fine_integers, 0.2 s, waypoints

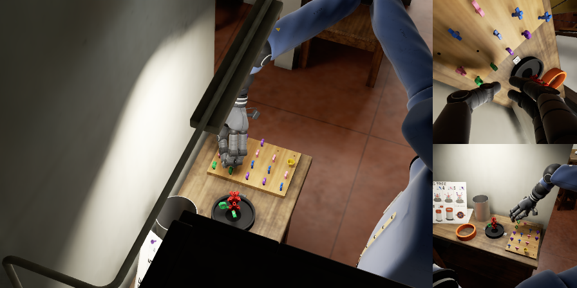R 651 -79 88, -12 48 -87, -76 52 39, 14, tips 0 -19 176, 15 17 178, -15 17 178. Camera 110 1013 1655, 30 -56 -78, -87 -49 2
65096,-7851,8752,-12863,26483,7610,1367,0,-1916,17608,1517,1727,17805,-1517,1673,17759

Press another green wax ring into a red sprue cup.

65223,-8800,6845,-13339,26014,7625,1388,0,-1927,17606,1517,1715,17810,-1517,1629,17759
